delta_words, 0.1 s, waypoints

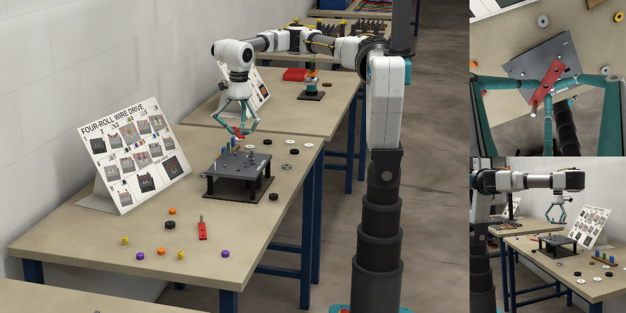R 11 757 2191, 0 100 0, 95 0 30, 25, tips 0 -22 167, 15 10 167, -14 9 167. Base. Camera 927, 0 35 94, 100 1 0

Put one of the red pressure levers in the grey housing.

R left 6 down 20 away 46 ccw 8 close 15t500503499i500497499m500497499 B500499500
